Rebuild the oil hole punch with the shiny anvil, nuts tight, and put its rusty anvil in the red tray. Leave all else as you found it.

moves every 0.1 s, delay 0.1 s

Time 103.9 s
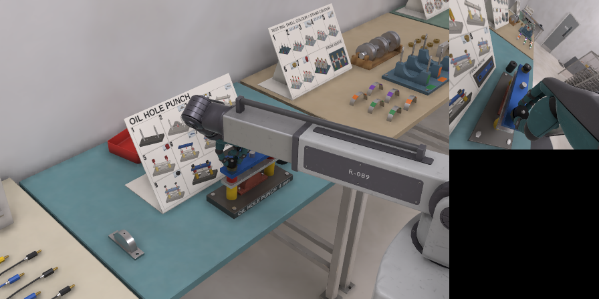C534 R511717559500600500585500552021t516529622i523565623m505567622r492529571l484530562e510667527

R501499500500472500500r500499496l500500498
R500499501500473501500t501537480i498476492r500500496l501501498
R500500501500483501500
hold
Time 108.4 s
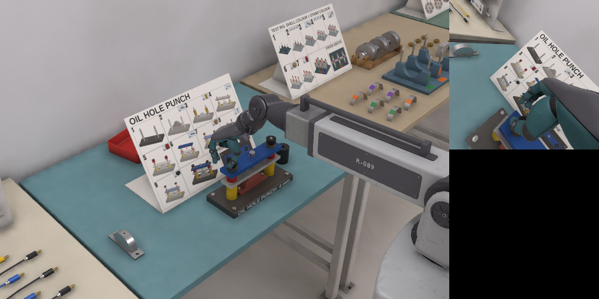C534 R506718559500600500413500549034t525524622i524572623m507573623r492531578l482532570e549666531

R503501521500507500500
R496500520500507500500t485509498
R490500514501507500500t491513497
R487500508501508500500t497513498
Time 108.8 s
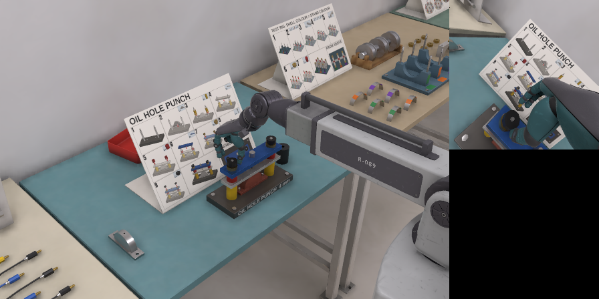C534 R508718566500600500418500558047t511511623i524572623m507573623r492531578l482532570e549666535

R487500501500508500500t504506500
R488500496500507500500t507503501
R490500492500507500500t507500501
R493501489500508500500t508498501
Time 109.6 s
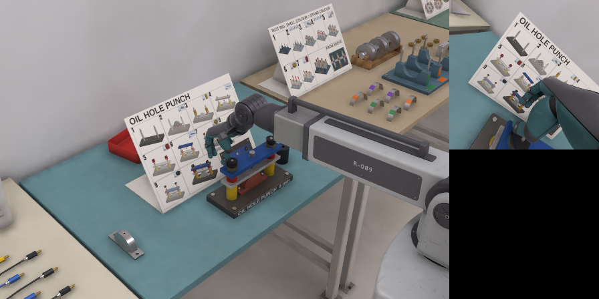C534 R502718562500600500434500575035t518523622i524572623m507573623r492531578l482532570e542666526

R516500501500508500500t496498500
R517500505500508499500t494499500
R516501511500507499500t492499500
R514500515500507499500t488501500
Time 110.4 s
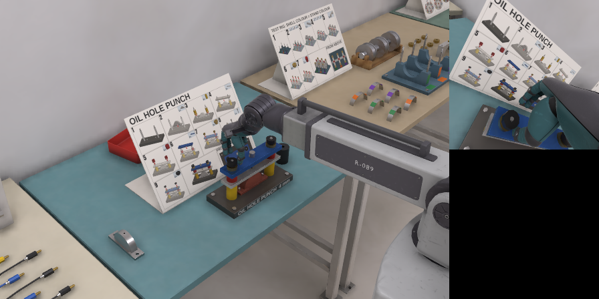C534 R512717567500600500451500587041t509517622i524572623m507573623r492531578l482532570e546666527

R489500506500507500500t505501500
R488500502501508500500t506498501
R488500497501508500500t505496501
R489501492500508500500t506495501
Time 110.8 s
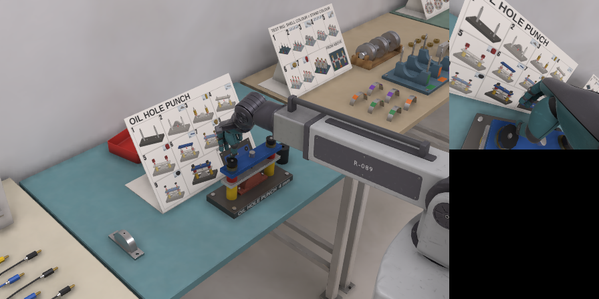C534 R507717570500600500462499592031t511526621i524573623m507573623r492531578l482532570e539666528

R493501489500507499500t506494501
R497501487500507500500t505492501
R504501488500508500500t503491502
R510501489500508500500t500491502
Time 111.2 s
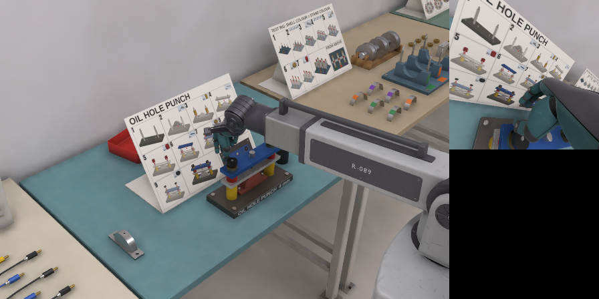C534 R505717566500600500470500595031t517527621i524573623m507573623r492531578l482532570e536666525

R514501493500507499500t498491501
R516500496499506500500t495493501
R513499492499504500500t493495500
R509499487t491499500
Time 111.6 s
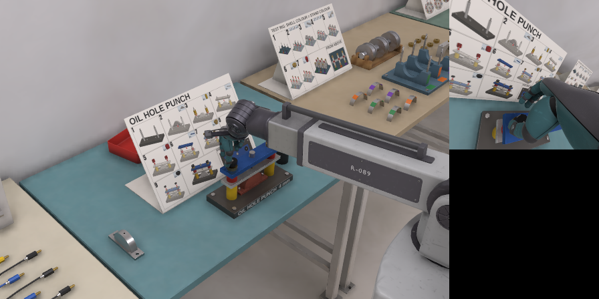C534 R510717562500600500482500598042t521516623i524573623m507573623r492531578l482532570e539666519

R503499490t494503499
R500500496t499505499
Rt501505499
hold
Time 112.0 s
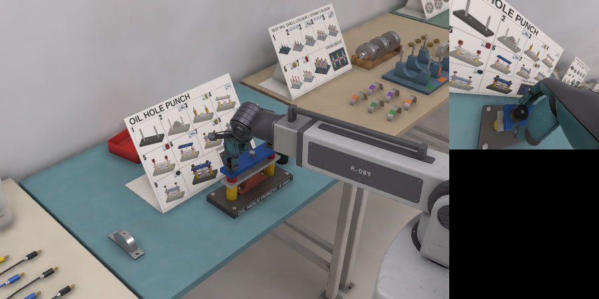C534 R511717559500600500482500598039t514519622i524573623m507573623r492531578l482532570e540666517

Rt501502500
hold
R499501506
R498501514
R500501517
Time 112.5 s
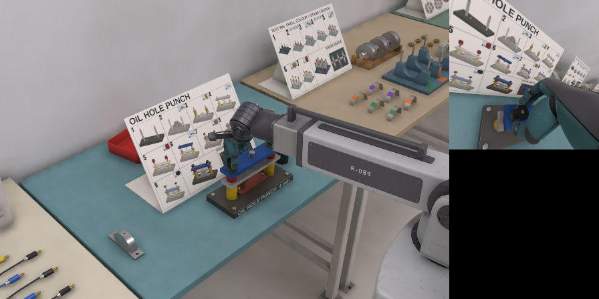C534 R511717559500600500482500598036t515522622i524573623m507573623r492531578l482532570e539666517

R507501515
R511501514t500508499
R509501516t498513499
R502501517t500516498
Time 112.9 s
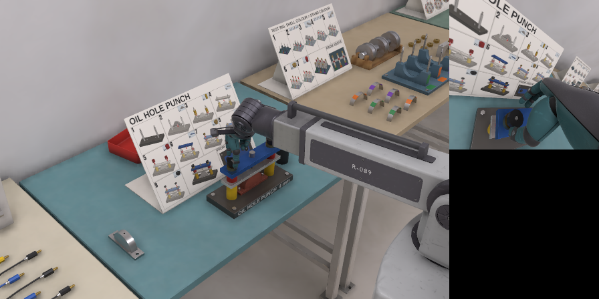C534 R513717564500600499482501598047t515511623i524573623m507573623r492531578l482532570e541666522

R496501516t503517498
R490500512t505514498
R485500508t505509498
R483500502t503501500
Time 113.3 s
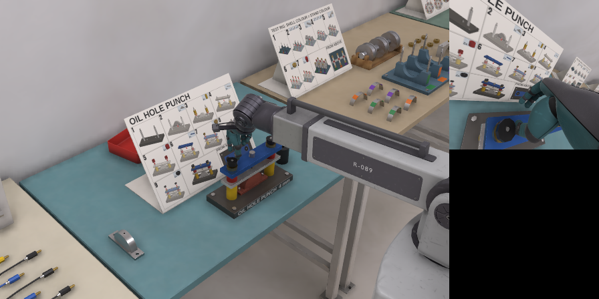C534 R513717570500600499482500598030t513527621i524573623m507573623r492531578l482532570e540666527

R484500496t500494501
R488500492t499492501
R493500489t499494501
R498500487t499493501
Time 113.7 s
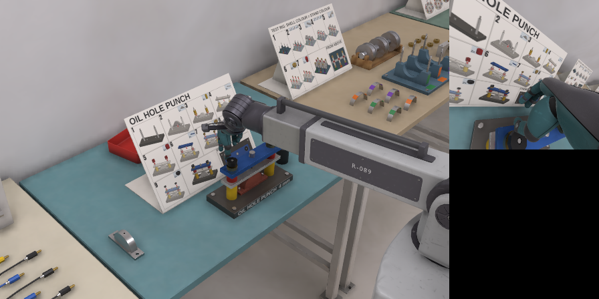C534 R506717569500600500482500598030t516528621i524573623m507573623r492531578l482532570e534666526

R504500487t499493501
R510501490
R515501494t496492502
R517501500t493492501
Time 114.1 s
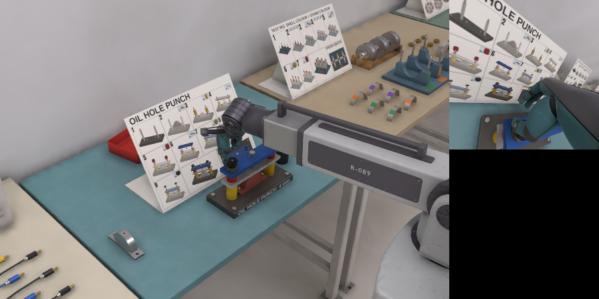C534 R507717564500600500482500598033t520525621i524573623m507573623r492531578l482532570e535666522

R519500505t489494501
R517500511t487499500
R511500515t488507499
R503500517t493511498
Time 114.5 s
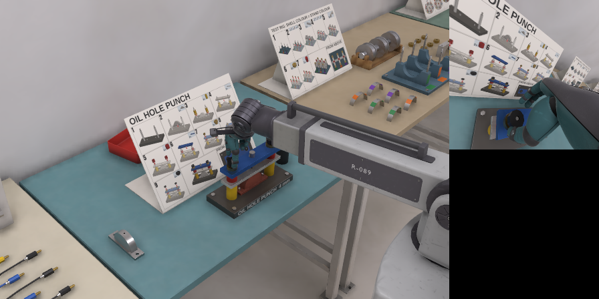C534 R514717565500600500482500598048t513510623i524573623m507573623r492531578l482532570e541666523

R496500516t498512498
R490501512t501509499
R486501507t504506500
R485500502t505502500
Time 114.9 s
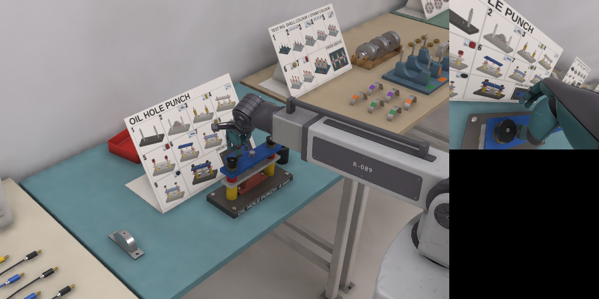C534 R512717570500600500482500598036t508522621i524573623m507573623r492531578l482532570e539666527

R484500496t508500501
R487500491t508497501
R491501488t508495501
R497501487t506493501
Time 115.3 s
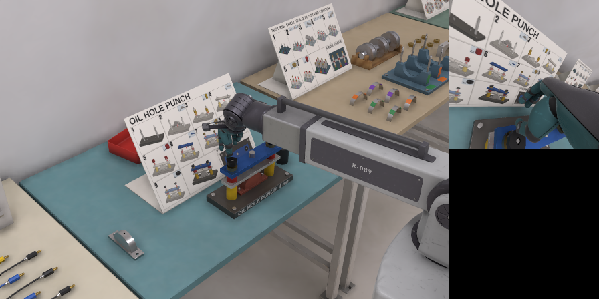C534 R506717569500600500482500598029t514528621i524573623m507573623r492531578l482532570e533666525

R504501487t503492502
R510500490t499495501
R514500494t496497501
R516500499t494496500
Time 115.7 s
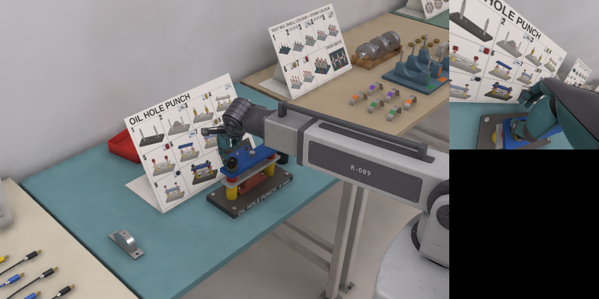C534 R507717563500600500482500598034t522523622i524573623m507573623r492531578l482532570e536666521

R518500505t490497500
R516500511
R512500516t487507499
R504500518t487514498
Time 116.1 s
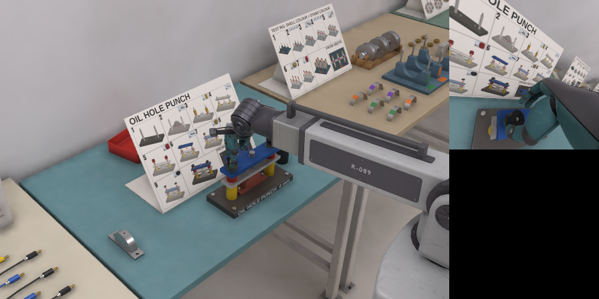C534 R513717564500600499482501598048t518509623i524573623m507573623r492531578l482532570e541666523

R496501517t494515497
R489501512t500512498
R486500507t505503500
R485500502t506499501
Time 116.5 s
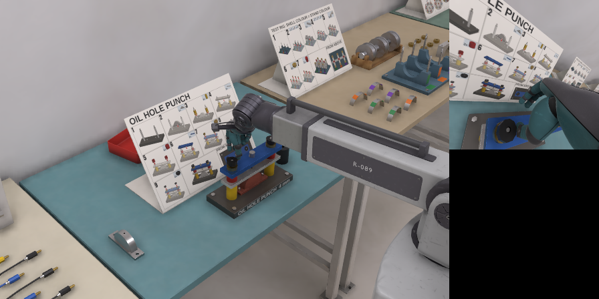C534 R512717570500600500482500598032t509526621i524573623m507573623r492531578l482532570e538666527

R485500497t506496501
R487500492t507495502
R491501488t507493502
R497501486t505492502
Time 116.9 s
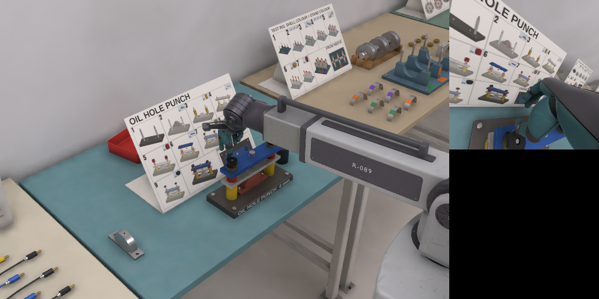C534 R507717569500600500482500598030t513528621i524573623m507573623r492531578l482532570e534666527

R503501486t502491502
R510500490t499492501
R514500494t498496500
R517500500t495497500
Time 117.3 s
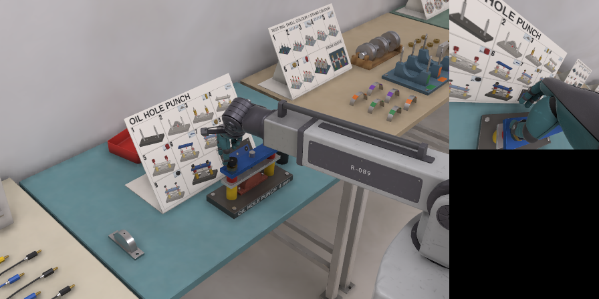C534 R507717564500600500482500598037t521521623i524573623m507573623r492531578l482532570e535666522

R517500505t492499500
R515500511t490503499
R511500515t489509499
R504500517t491514498
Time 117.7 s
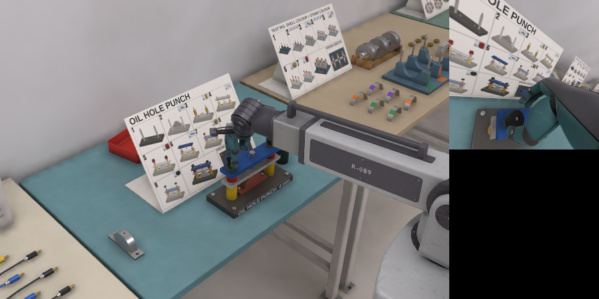C534 R513717565500600500482500598048t516510623i524573623m507573623r492531578l482532570e541666523

R496500517t497515498
R489501513t501512498
R486500508t503507499
R485500502t504501500
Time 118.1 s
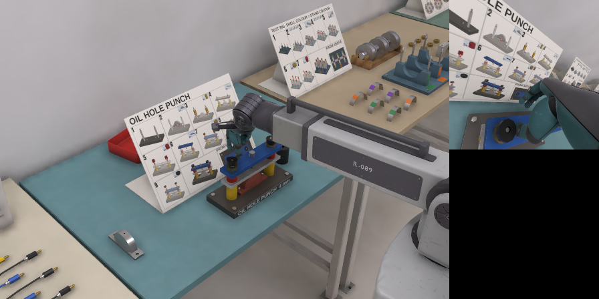C534 R512717570500600500482500598032t510526621i524573623m507573623r492531578l482532570e538666528

R485500496t504497501
R488500495t504495501
R494500497t504493502
Rt504492502
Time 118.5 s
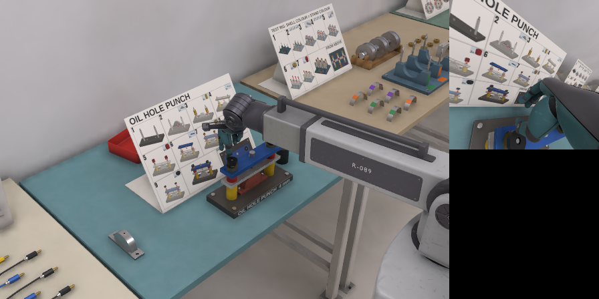C534 R506717569500600500482500598031t514527621i524573623m507573623r492531578l482532570e534665527

Rt502493501
Rt500494501
R499501498
R498501492t498496500
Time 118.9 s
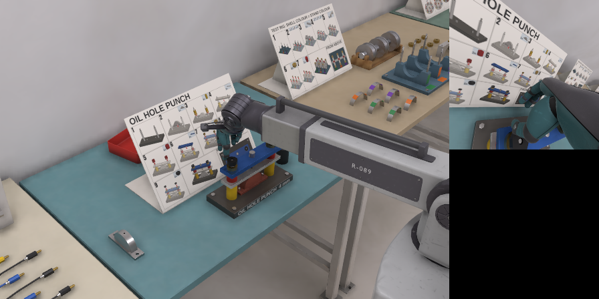C534 R506717569500600500482500598035t518522622i524573623m507573623r492531578l482532570e534666526

R500500488t497496500
R504500487
R510500490t496496500
R514500494
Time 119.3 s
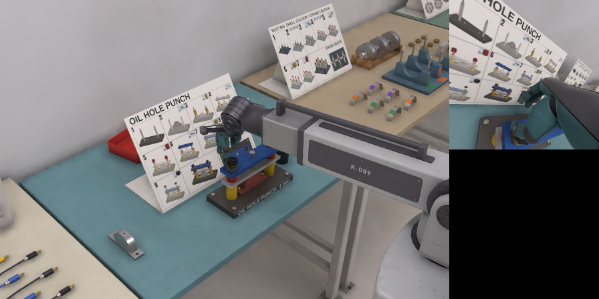C534 R506717564500600500482500598038t518520622i524573623m507573623r492531578l482532570e535666521

R515500494t493500500
R511499489t493504500
R505499489t494507500
R501500493t500505500
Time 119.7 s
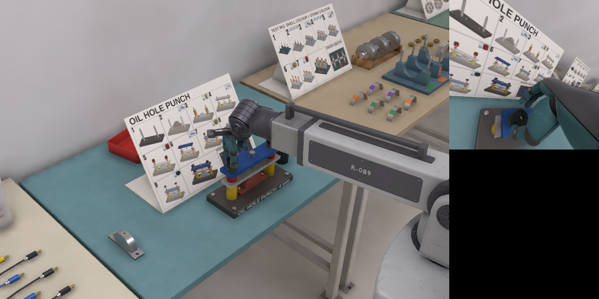C534 R511716560500600500482500598040t513518622i524573623m507573623r492531578l482532570e540665517

Rt502503499
hold
Rt502501500
R500500501500498500500t501503500i500497500m500497500
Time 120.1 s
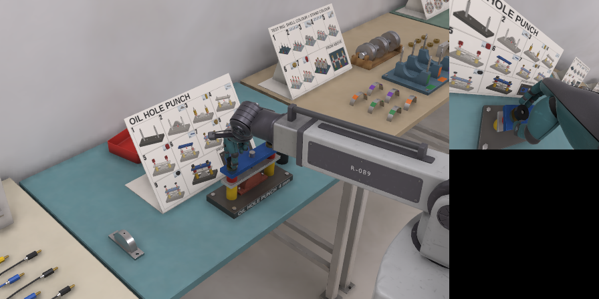C534 R511716559500600500482500598036t514522622i524573623m507573623r492531578l482532570e540665517

R500500502500495500500t501504500i500495500m500496500
R500500502500493500500t500505500m500496500
R500500502500492500500t500504500i500495500m500496500
R500500501500493500500t500499500i500495500m500496500
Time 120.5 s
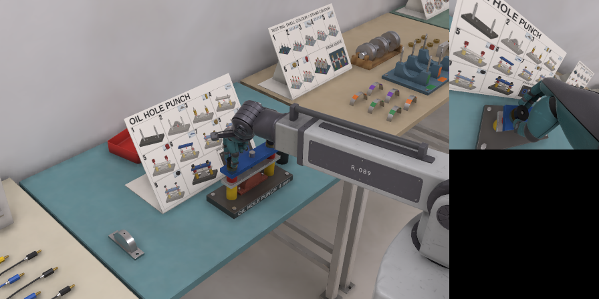C534 R511716559500600500473500596027t515526622i524567623m507569623r492531578l482532570e541665518

R500500501500495500500i500495500m500496500
Rt501506499i499498500m500499500
R500501501500499500500t502517495i498494498m499494497r500499496l501500498
R500500501500490500500t503525491i498488496m499489495l501499496
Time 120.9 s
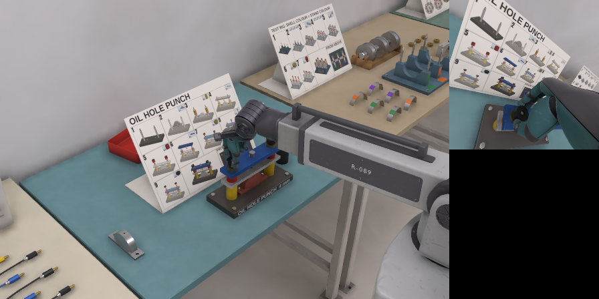C534 R511716559500600500469500595024t515527622i524565623m506567623r492531578l482532570e542665518

R500500501500475500500t503526490i498486496m499487495r500499496l502499496
R500500501500464500500i498486496r500499496l502499496
R501500501500460501500m500487495r500499496l502500496
R500498502500468501500t502525490r500499496l501499496
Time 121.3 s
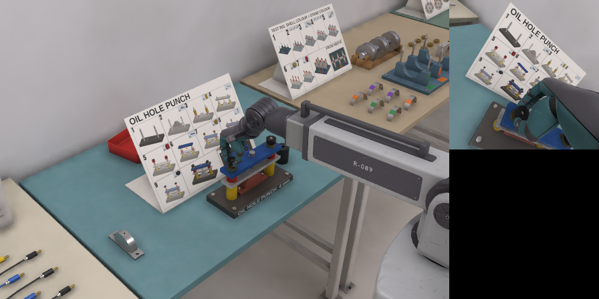C534 R511717559501600500436500577022t515528621i523564623m506566622r492530573l483531564e548665521

R500496502500483501500r500499496l501499496
R500496502r500499496l500500497
Rr500499496
Rt501525490r500499496l500501498
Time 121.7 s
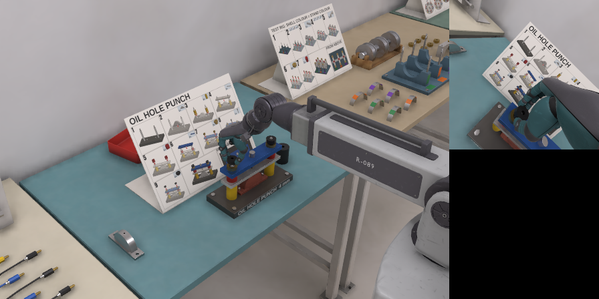C534 R511716559500600500421500561022t515528622i523564623m506566622r492529569l484530559e552665527

hold
Rr500500496l500501498
R500495502t501522492i499489497m499490496l500500499
R500489502t500519494i499490498m500491497
R503484503500501500500t500517494i499491498m500492497r500501498
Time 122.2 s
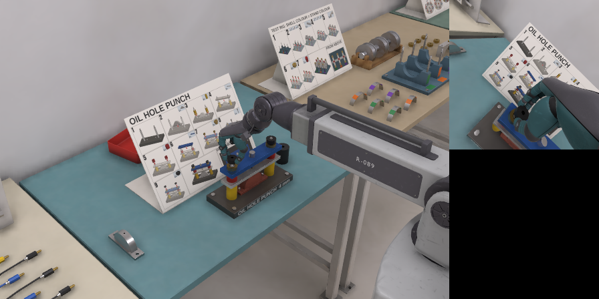C534 R511714559500600500421500561022t515528622i524564623m506566622r492528565l483531556e553664527

R508482507500502500500t500516495i499492498m500492497
R519485513500503500500t502515495i499493498
R533491522500504500500t502514496m499492497
R543497528499505500500i498494498
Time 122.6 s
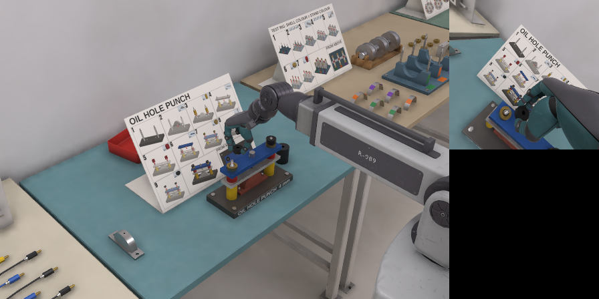C534 R517708563500600501423499563023t513528621i524564623m507567623r492529564l483531556e556659528

R547499531500505500500t502513496
R547499530500505499500i499494499m500493498
R547500530500505499500
R547500530500506499500
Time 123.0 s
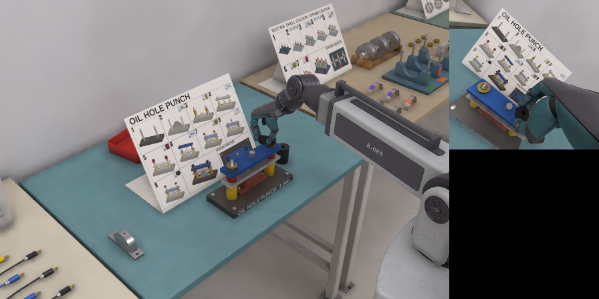C534 R536707575500600500427500569023t514527622i524564623m506567623r492529564l483531556e570658536

R546500530500506499500
R546500530500505500500
R547502531501505500500
R546506530501506499500
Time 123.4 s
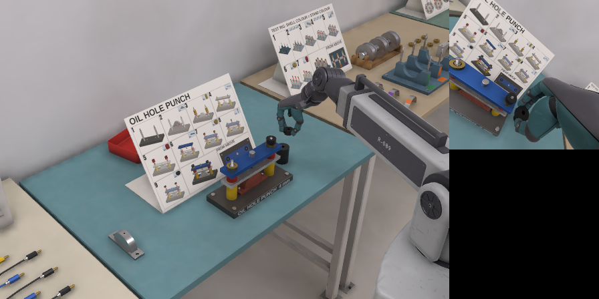C534 R556707587499600499433500574023t514527621i524564623m506567623r492529564l483531556e585658545

R544513529500506499500
R539524525500507499500
R531536521500507499500t503512496
R521546514500507499500
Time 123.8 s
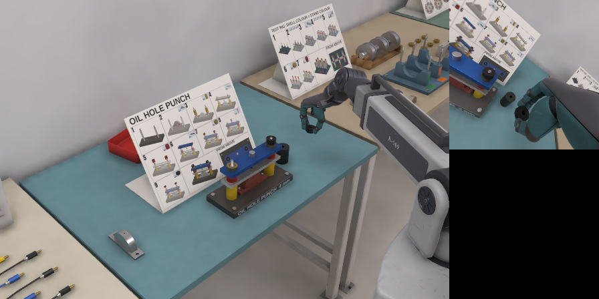C534 R575717599499600499441500581023t514527621i524564623m506567623r492529564l483531556e600666555

R510552507501506499500
R503554502501506499500
R499553500500505499500
R498547500500504499500
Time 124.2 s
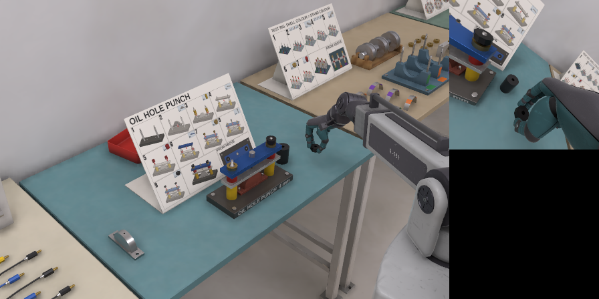C534 R578736601500600500447500585023t515527621i524564623m506567623r492529564l483531556e601679556

R499536500501503500500
R499526500
R500518500500501500500
R499511500
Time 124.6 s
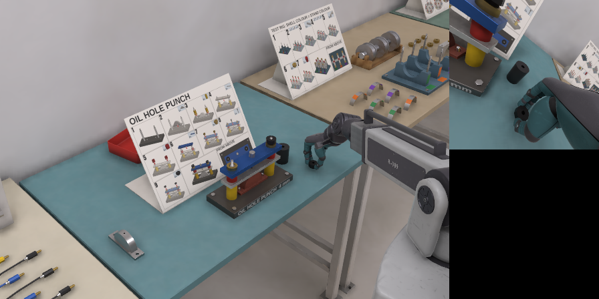C534 R578750601500600500450500587023t515527621i524564623m506567623r492529564l483531556e600692556

hold
hold
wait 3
R499500500
hold
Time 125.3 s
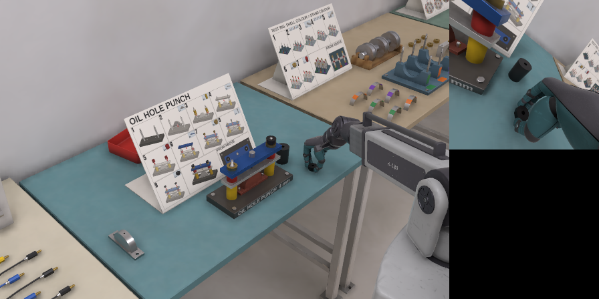C534 R578752601500600500450500587023t515527621i524564623m506567623r492529564l483531556e600695556

R499500500
hold
Rt501512497
Rt500509498i499495499m500495498
Rt500503499i500498499m500498499
R499500500500499500500t501500500i500501500m500501500r501500500
Rt501500500r500500499
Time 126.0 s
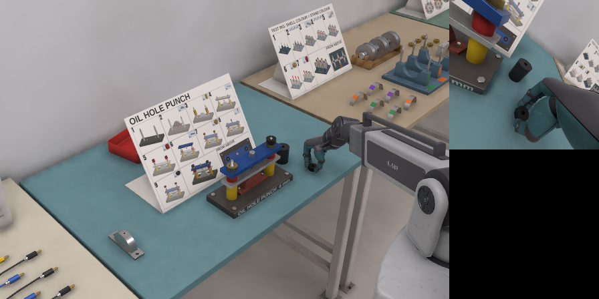C534 R578752601500600500450500587024t514526622i524564623m506567623r492529564l483531556e600695556

Rt501500500i500501500m500501500r499500500
R500500501t500499500i500501500m500501500r499500500
R500499501t500497500i500503500m500503500
R500490501500502500500t500493500i500509500m500507500r500500503l500500503
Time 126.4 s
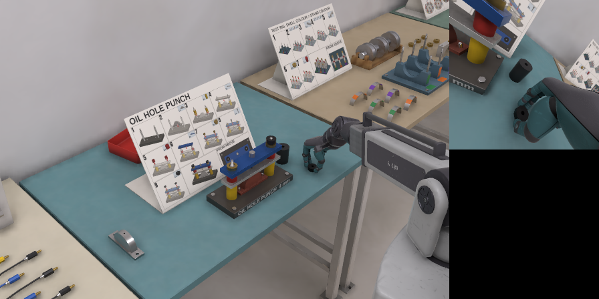C534 R578752601500600500450500586027t515525622i524566623m506568623r492529564l483531556e600695556

R499479500500506500500i500509500m500507500r500501506l500500505
R499467500500515500500t500497500l500501510
R499457500500523499500r499500503l500501506
R498450500500528499500i499501500r499501503
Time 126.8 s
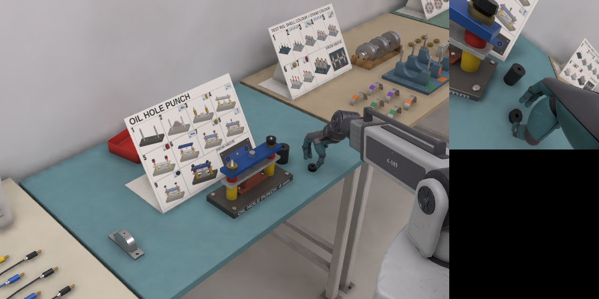C534 R578744601500600500459500591041t515519622i524575623m506576623r492530570l483531562e598688554

R497447500500531500500r499501503l500500505
R492448499499534500500r500501503l500501506
R486450497499537499500r500501503l500501504
R473458493500540499500r500501503
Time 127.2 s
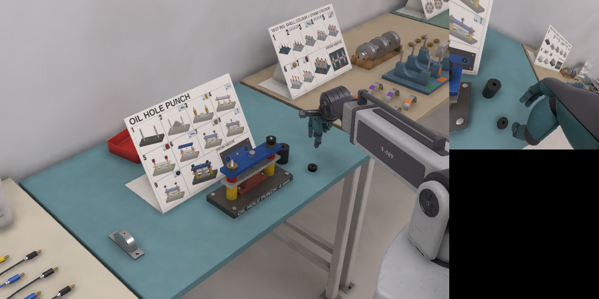C534 R577723600499600500501500600042t515519622i523576623m506576623r491531575l482531568e589670549

R462467489500541499500l501501502
R453481486500539499500
R449492485500535499500
R447499485499533499500
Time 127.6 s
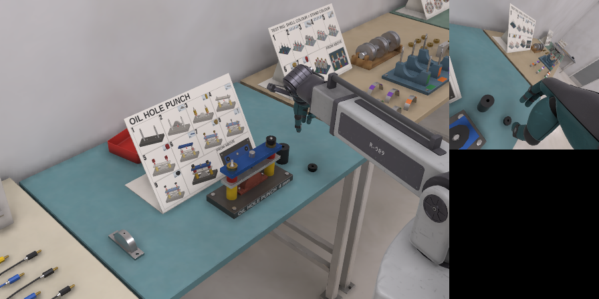C534 R563709596499600501555500584042t515519622i523576623m506576623r492532578l482532570e564659549

R450503485499531499500
R462510489499525499500
R477517494499517500500
R489521498498509500500
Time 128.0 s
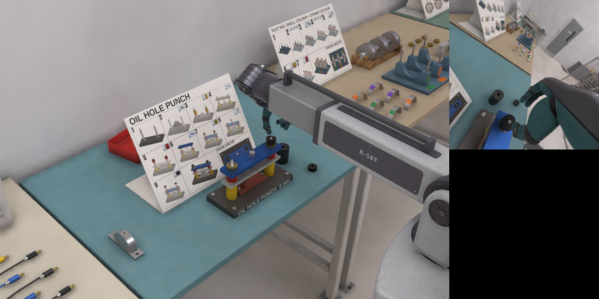C534 R544710590500600501585499553042t515519622i523576623m506576623r492532578l482532571e538660552

R496520499
R499513500
hold
hold
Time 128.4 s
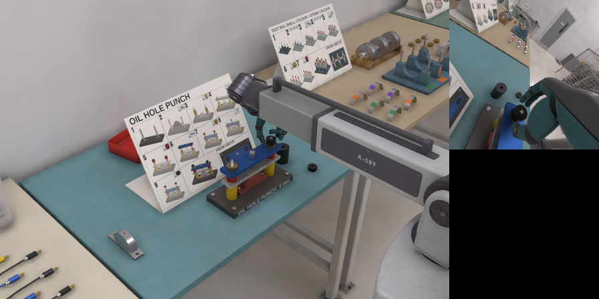C534 R541717589500600500589500546042t515519622i523576623m506576623r492532578l482532571e534666554

hold
Rt500503500i500497500m500496500
R500501500500499500500t500505500i500496500m500495500
R499501500500498500500i500496500m500495500
R499501501t500504500i500496500m500495500
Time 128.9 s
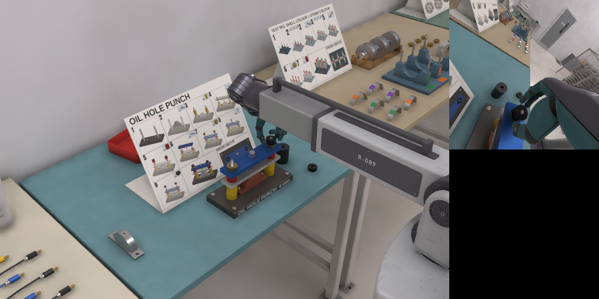C534 R541717589500600500589500546037t515522622i523573623m506573623r492532578l482532571e534666554

R499501501500499500500t500504500i500496500m500495500
R500501501500499500500i500496500m500495500
R500500500500498500500t500504500i500496500m500500499
Rt500504500i500495500m500500499
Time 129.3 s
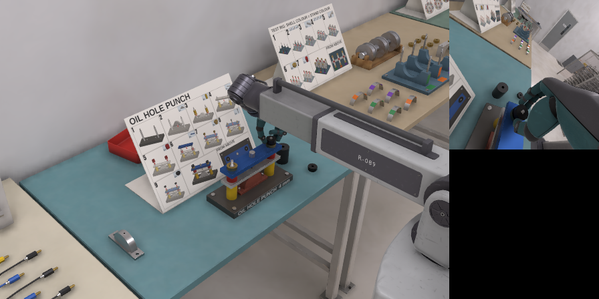C534 R541718589500600500588500548027t515526622i523569623m506568623r492532578l482532571e535667554

R499500500500498500500t500506498i500497499m500495498
Rt502520493i499489498m499486496r500499496l501500497
R500500500500499500500t503528488i498485496m499482494l502499496
R500500501500497500500t503526489r500499496
